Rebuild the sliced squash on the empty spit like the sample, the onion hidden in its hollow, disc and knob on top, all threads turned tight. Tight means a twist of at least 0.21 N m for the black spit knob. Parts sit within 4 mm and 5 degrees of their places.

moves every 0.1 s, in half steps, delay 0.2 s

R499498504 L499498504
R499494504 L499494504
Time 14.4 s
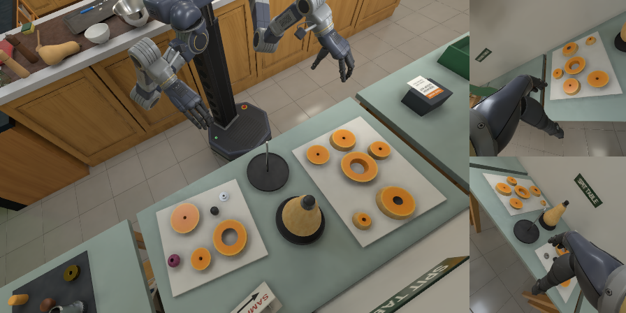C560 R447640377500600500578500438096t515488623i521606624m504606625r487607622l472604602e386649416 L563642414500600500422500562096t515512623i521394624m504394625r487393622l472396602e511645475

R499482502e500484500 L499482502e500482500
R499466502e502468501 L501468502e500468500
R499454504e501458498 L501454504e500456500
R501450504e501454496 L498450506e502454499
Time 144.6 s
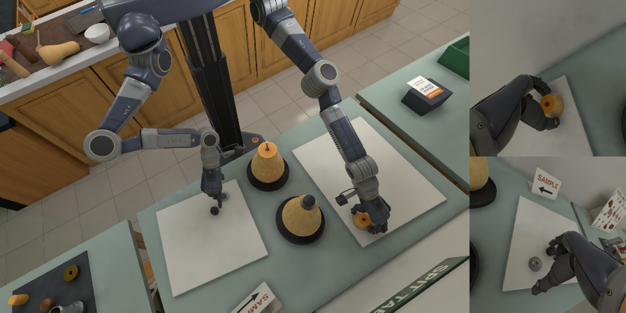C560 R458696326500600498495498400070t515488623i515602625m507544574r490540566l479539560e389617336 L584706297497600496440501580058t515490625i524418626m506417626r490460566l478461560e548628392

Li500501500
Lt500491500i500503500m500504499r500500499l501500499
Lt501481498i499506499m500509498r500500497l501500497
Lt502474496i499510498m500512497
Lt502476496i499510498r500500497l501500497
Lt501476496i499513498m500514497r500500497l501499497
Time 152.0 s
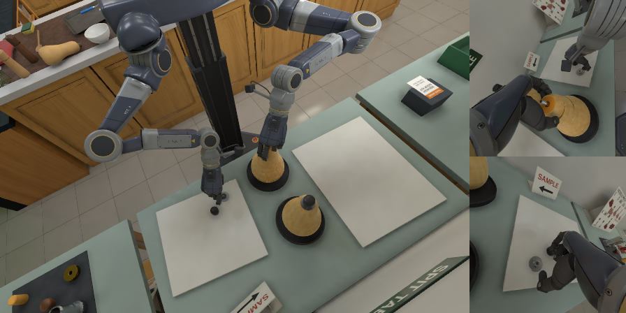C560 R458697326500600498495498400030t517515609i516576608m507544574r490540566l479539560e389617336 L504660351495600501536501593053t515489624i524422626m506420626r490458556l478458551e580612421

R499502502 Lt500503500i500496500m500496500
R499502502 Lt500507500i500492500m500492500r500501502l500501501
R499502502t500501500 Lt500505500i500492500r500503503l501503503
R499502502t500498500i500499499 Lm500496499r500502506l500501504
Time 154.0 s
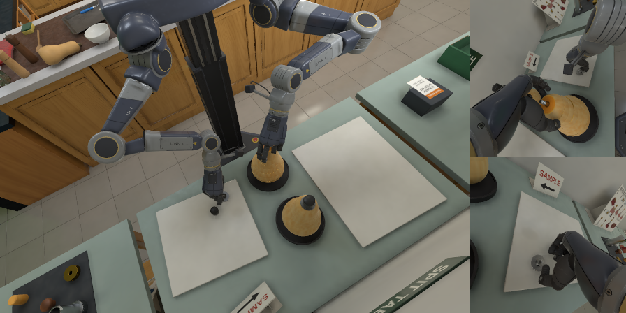C560 R458701326500600498495498400015t517526606i517568607m506544574r490540566l479539559e389620337 L504660351495600501536501593070t515496624i524411625m506411625r490460566l479461560e580613421

R499524502t500505500i500496500
R499510502
R499500502t501504500i501496501
Ri501496500
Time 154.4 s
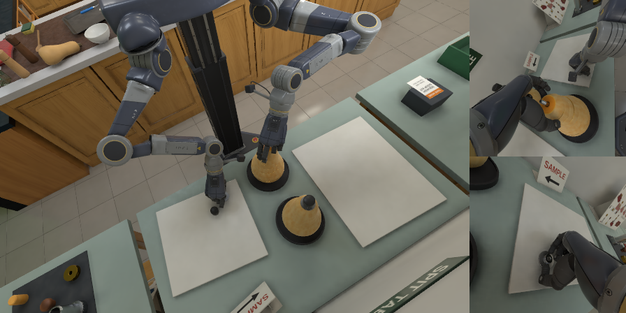C560 R458710326500600498495498400014t517527606i517568607m506544574r490540566l479539559e391624337 L504660351495600501536501593070t515496624i524411625m506411625r490460566l479461560e580613421

Ri500495500
Rt500502500i500495500
Ri500501500
Rt500501499i500499499m500500499r500500499
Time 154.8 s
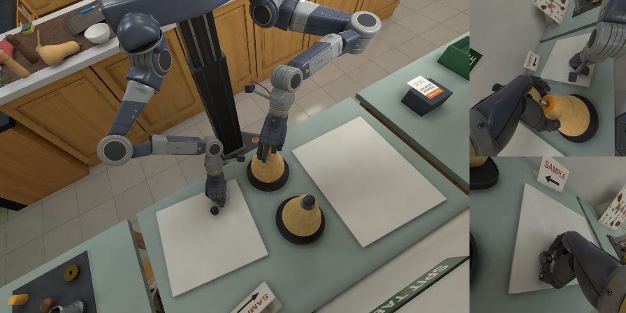C560 R458710326500600498495498400007t518531606i518562608m506544574r490540566l479539559e391624337 L504660351495600501536501593070t515496624i524411625m506411625r490460566l479461560e580613421

Rt500503498i500496498m500500497r500500497l500500498
Ri501495498
Rt501504498i501495498m500500497r500500497l500500497
Ri501495498m500500497r500500497
Rm500500497r500500497l501501498
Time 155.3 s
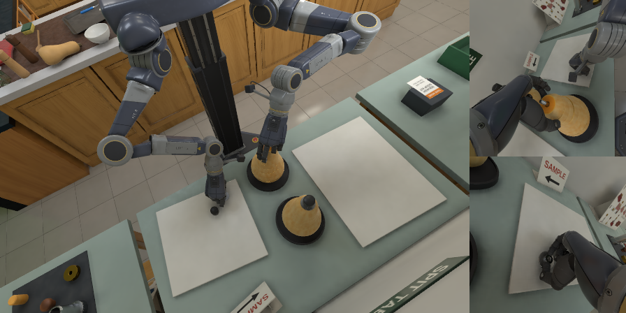C560 R458710326500600498495498400006t517531606i518561607m506544572r490540564l479539557e391625337 L504660351495600501536501593070t515496624i524411625m506411625r490460566l479461560e580613421

Rm500500497r500500497l501501498
Rm500500497r500500497l500501498
R499486502 L501486502
R499460502t500504499m500500497r500501497l500500498 L501462502
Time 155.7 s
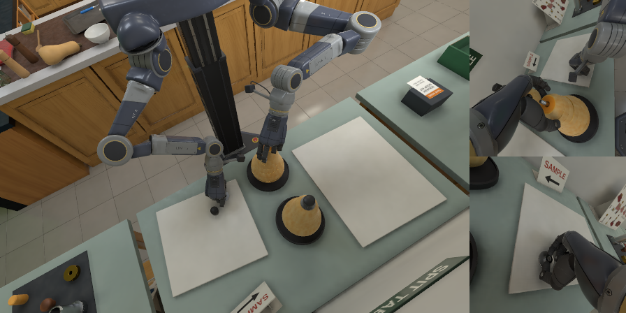C560 R458710326500600498495498400006t518532606i518561608m507544568r490540560l479540554e391625337 L504660351495600501536501593070t515496624i524411625m506411625r490460566l479461560e580613421

R507432506498496499500e497462489 L501436502
R517414513500488500500m500500497l500501498e498450485 L505416506500498500500
R532408520500480500500e507450483 L527428514501492504500
R544412528500474500500m500501499r499501499e518450480 L560464528500484508500
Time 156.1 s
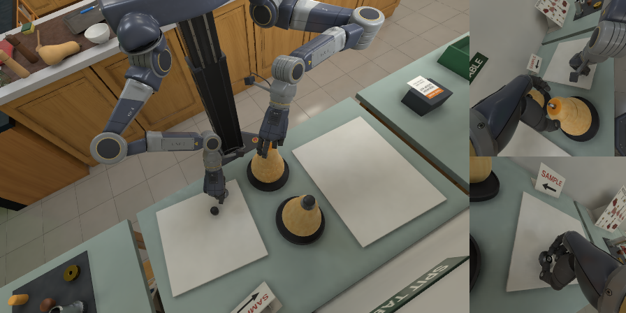C560 R459700326500600498497498400006t518532606i518561608m507544564r491541557l479541552e390620336 L504650351495600501536501593070t515495624i524411625m506411625r490460566l479461560e580609421

R553416532499470502500e527456481 L584496540501480511500
R555416533499470502500e526458483 L592512542500478513500
R553416532500470500500r500502499e527454485 L590520541500476513500
R553418532500468500500e527450485 L588522541501476511500
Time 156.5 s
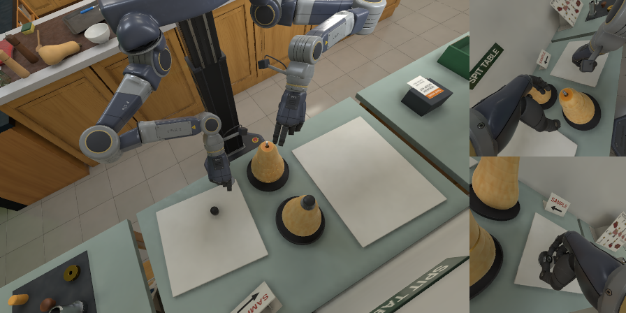C560 R469680332500600498517498402006t518532606i518561608m507545563r490542556l478542551e393609332 L518643357489599500524503597070t515495624i524411625m506411625r490460566l479461560e585606434

R552418530500468500500e531452488 L588522541501476511500
R552418530501468498500 L588522541501478511500
R555420533501468498500e533456493 L588520541501478511500e476526589
R560426537500470500500e546458493 L588520541501476511500e472520581
